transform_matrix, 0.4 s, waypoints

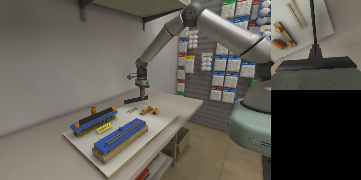R 630 65 69, 0 0 -100, 93 -37 0, 2. Camera 113 712 358, 64 -72 -28, -75 -66 -4
matrix: 0.367 0.930 -0.001 0.630 0.930 -0.367 -0.001 0.065 -0.001 0.000 -1.000 0.069; gripper: 0.002

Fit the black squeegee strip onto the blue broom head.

matrix: 0.367 0.930 -0.003 0.630 0.930 -0.367 0.000 0.065 -0.001 -0.003 -1.000 0.092; gripper: 0.000
